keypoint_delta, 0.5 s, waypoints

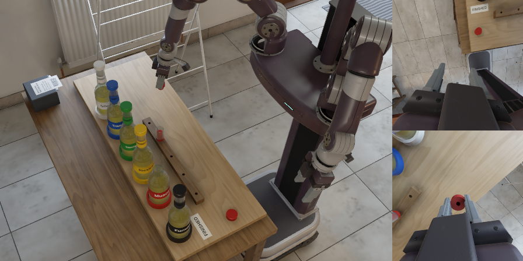R -99 1355 1377, -18 98 2, 10 0 99, 33. L 359 1142 734, -20 98 -3, -17 0 98, 60. Base. Camera 1478, 3 77 64, 100 -4 0

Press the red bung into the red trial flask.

R523464386515500498488500477 L500500499500500501500500501 B500500500
